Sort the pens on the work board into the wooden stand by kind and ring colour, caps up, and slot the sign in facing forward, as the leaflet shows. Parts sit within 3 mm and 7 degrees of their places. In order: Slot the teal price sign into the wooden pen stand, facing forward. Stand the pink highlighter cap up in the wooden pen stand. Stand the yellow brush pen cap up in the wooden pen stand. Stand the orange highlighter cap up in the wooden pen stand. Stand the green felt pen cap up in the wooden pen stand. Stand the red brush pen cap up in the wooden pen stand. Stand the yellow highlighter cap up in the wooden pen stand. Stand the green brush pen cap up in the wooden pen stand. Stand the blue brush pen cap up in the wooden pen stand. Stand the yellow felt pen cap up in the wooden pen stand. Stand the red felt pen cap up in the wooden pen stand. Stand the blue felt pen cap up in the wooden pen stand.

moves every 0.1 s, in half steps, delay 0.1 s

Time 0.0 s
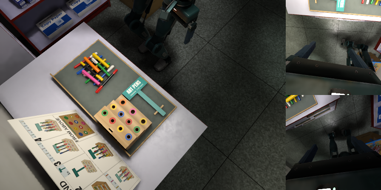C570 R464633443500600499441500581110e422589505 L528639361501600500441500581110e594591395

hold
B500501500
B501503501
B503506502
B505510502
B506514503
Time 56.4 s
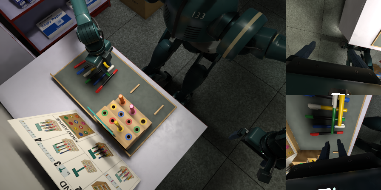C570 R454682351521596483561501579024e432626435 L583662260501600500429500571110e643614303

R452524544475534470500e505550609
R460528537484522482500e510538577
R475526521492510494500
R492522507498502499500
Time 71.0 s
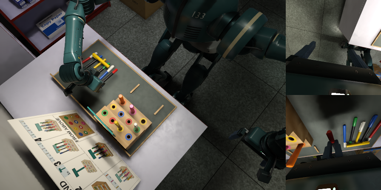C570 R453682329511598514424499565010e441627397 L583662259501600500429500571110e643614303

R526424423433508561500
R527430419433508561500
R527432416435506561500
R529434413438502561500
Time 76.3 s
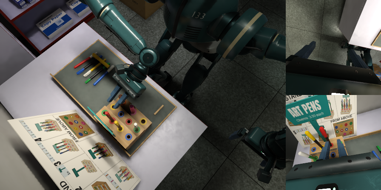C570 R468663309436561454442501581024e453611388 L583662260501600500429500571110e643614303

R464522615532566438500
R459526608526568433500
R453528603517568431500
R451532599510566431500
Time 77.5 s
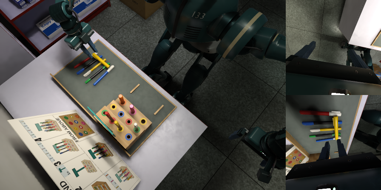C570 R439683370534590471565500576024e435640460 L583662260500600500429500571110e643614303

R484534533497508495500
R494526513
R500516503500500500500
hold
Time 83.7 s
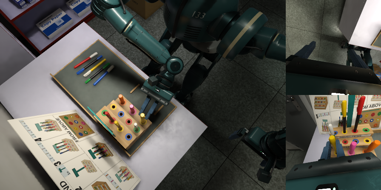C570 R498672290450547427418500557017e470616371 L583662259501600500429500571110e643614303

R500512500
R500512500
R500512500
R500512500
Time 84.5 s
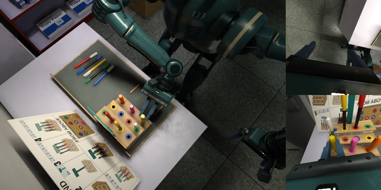C570 R498677290450547427417500556017e470619369 L583662259501600500429500571110e643614303

R500512500
R500512500
R500512500
R500508500
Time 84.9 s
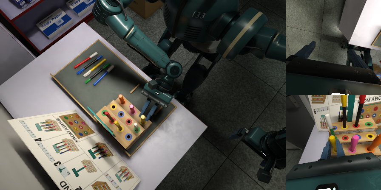C570 R498679290450547427417500556017e470620369 L583662259501600500429500571110e643614303

hold
hold
R500502500500500500510
R500502500500500500507
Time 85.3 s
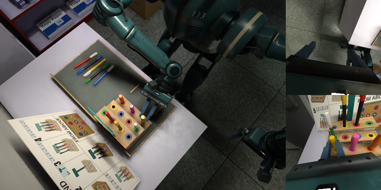C570 R498680290450546427417500556022e470620369 L583662259501600500429500571110e643614303

hold
hold
hold
hold
R504492514
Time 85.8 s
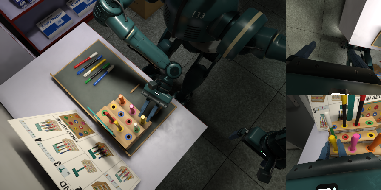C570 R498680290450547427417500556024e470620369 L583662259501600500429500571110e643614303

R509484533501504498500
R505480563508522493500
R495482589516544487500
R484488587520566478500
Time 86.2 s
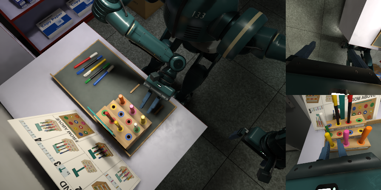C570 R498676303442553439428501569024e470617370 L583662259501600500429500571110e643614303

R475498572524580470500e513500493
R473504563522588464500e518476499
R471504559514590460500e509468508
R469504555507590459500e488474518
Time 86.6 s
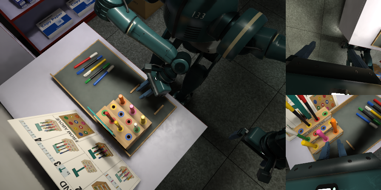C570 R492676317436576489484501599024e472613370 L583662259501600500429500571110e643614303

R467506550500590459500e465488528
R465508546491588460500e440504539
R462510547485586462500
R462510547479586465500
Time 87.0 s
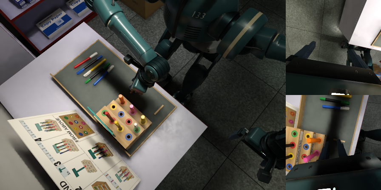C570 R483678329472594518557501582024e460613379 L583662259501600500429500571110e643614303

R461510545474588469500
R459510544469588475500
R459512544465586480500e424522613
R456512544463586485500
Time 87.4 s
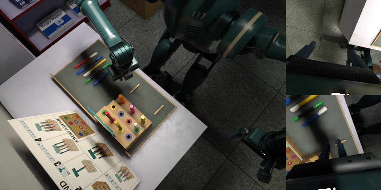C570 R474681339499600502596500529024e442618401 L583662259500600500429500571110e643614303

R456512544462588493500
R455512546460588501500
R454514548461588507500
R451518548462586513500
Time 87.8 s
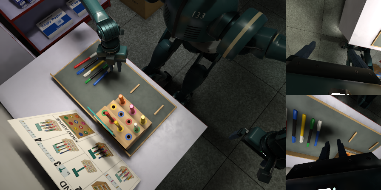C570 R463684350489596474593501463024e434620427 L583662260501600500429500571110e643614303

R449522551466582516500
R447526550475564516500
R448532543486542511500
R462530528494522508500
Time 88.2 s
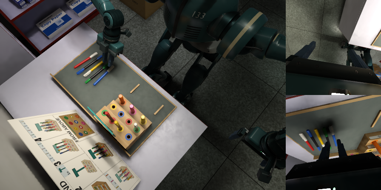C570 R452690359467588467570499428024e433625440 L583662260501600500429500571110e643614303

R478522511e500506510
R492512501
R496504499
hold
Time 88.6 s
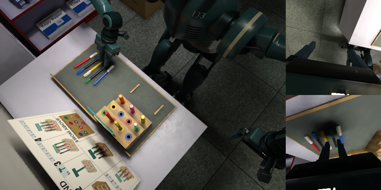C570 R450692360466588467569500427024e432626441 L583662259501600500429500571110e643614303

hold
hold
R495508493501500498496
R490518490
R488524490
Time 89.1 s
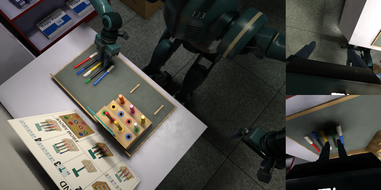C570 R450694359466588468569500427020e432627440 L583662260501600500429500571110e643614303

R488526490
R490526490
R492520491
R494514495
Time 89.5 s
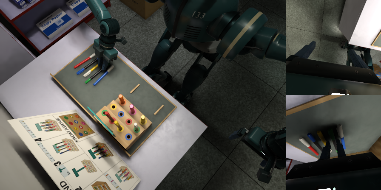C570 R447699357466589468569500427020e432630438 L583662259501600500429500571110e643614303

R495510496
hold
hold
hold
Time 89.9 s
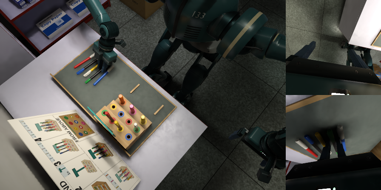C570 R446701356466588468569500427020e431630438 L583662259501600500429500571110e643614303

R500500500500500500480
hold
hold
hold
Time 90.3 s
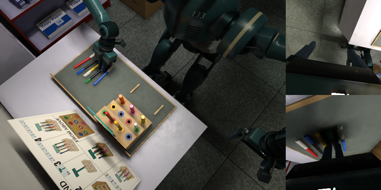C570 R446701356466588468569500427010e431630438 L583662259501600500429500571110e643614303

hold
hold
R500492500
R501476498
R502454488505490497500
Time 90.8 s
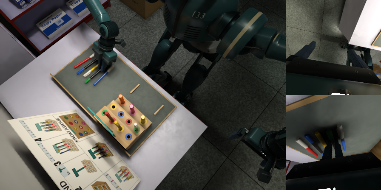C570 R446698356466588468569500427010e432629438 L583662259501600500429500571110e643614303

R504428473513472490500
R507422459521452484500e509454482
R511434455531434481500
R512446453538424482500
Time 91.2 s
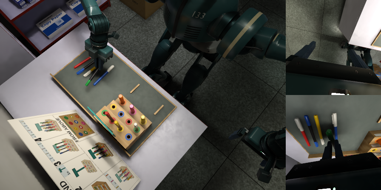C570 R448683348486596475589501455010e433621433 L583662260501600500429500571110e643614303

R512456456543420486500
R512460456545416492500
R512460453544416500500
R512462453545418508500
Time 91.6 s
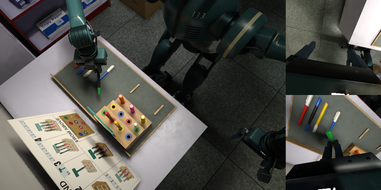C570 R451674338499600506599500516010e438617409 L583662259501600500429500571110e643614303

R511464452541418515500
R511466452538416523500e576468397
R509468451536416529500e586454415
R509466451531418535500e590446434
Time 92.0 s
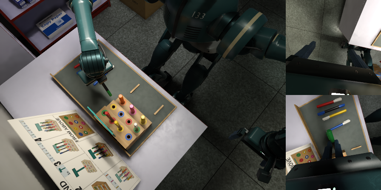C570 R454665326466590528564500577010e455610386 L583662259501600500429500571110e643614303

R506466451525418539500e575454458
R505468450519416541500e554464477
R506470448512418543500e538466495
R507470447505418545500e522466508
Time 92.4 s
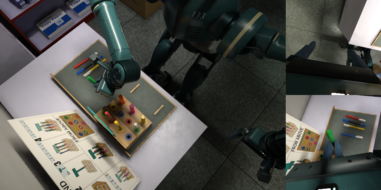C570 R455658315428569504506500600010e468601380 L583662259501600500429500571110e643614303

R508470445499420543500e506472518
R511470439494432536500e502480517
R511472432491450527500
R511480439493468518500
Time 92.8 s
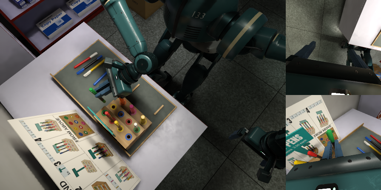C570 R457652303419550468463500593010e470597382 L583662260501600500429500571110e643614303

R506496461497484507500
R504508480
hold
R500502497
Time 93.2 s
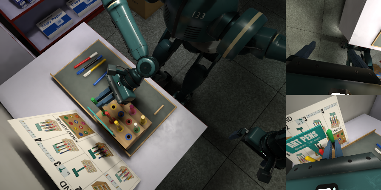C570 R459652297420546462457500590010e471598380 L583662259501600500429500571110e643614303

hold
R500502500
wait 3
R502502501
R502506501
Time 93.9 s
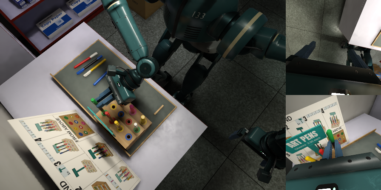C570 R459652297420547462457500590010e471598380 L583662259501600500429500571110e643614303

R503510500
R501512498
R500510500
R500510500
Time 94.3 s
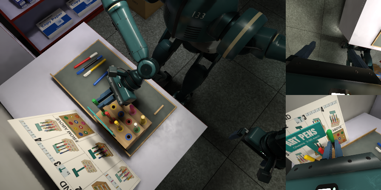C570 R459654297420547462457500590010e471599379 L583662259501600500429500571110e643614303

R502512501
R500512500
R500510500
R500510500
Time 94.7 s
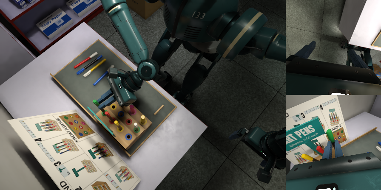C570 R459657297420547462457500590010e471600379 L583662259501600500429500571110e643614303

R500512500
R500512500
R500512500
R500510500
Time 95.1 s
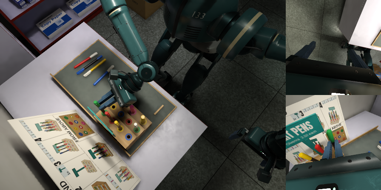C570 R459659297420546462457500590010e471601378 L583662259501600500429500571110e643614303

R500510500
R500512500
R500512500
R500512500
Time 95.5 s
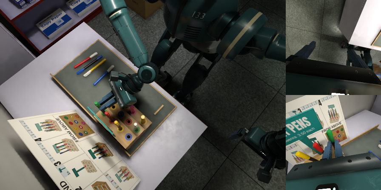C570 R459662297420547462457500590010e471603377 L583662259501600500429500571110e643614303

R500510500
R500510500
R500512500
R500510500
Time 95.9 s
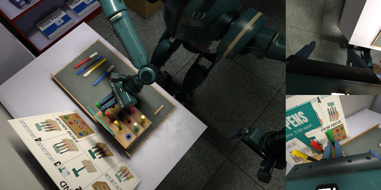C570 R459665297420547462457500590010e471604376 L583662259501600500429500571110e643614303

R500506500
hold
hold
R500500500500500500514
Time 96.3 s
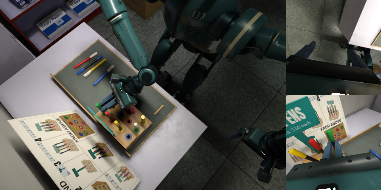C570 R459665297420547462457500590010e471604376 L583662259501600500429500571110e643614303

hold
hold
hold
hold
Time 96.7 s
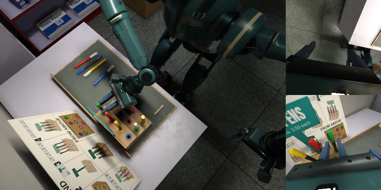C570 R459665297420547462457500590024e471604376 L583662259501600500429500571110e643614303

hold
R511494509
R519488521501500498500
R517488549505498491500
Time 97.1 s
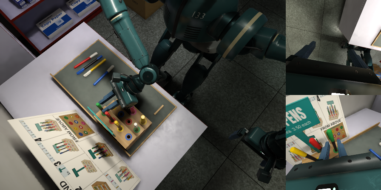C570 R462664300421548462456500590024e471603377 L583663259501600500429500571110e643614303

R501496578509494479500
R471512590523488459500
R448528587532484441500
R436536579538482433500
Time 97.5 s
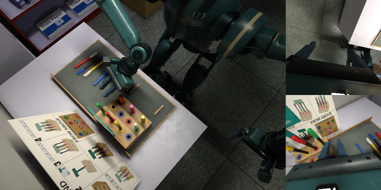C570 R454667319446578468448499585024e454599397 L583662260501600500429500571110e643614303

R431538573541482433500
R430536567544482436500
R430538564546482437500
R428540563547488438500
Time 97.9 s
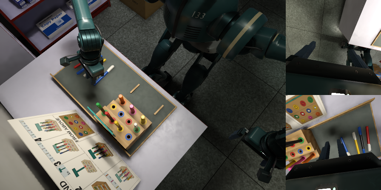C570 R438676334494600495437500578024e439612412 L583662260500600500429500571110e643614303

R430540562548492444500
R438540558543496450500
R444538553537498458500
R453540549528498469500
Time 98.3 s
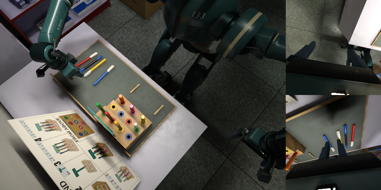C570 R424685347530592525435501576024e438626403 L583662259501600500429500571110e643614303

R464542545518500481500
R475538534509500492500
R489526520
R498514509502500501500
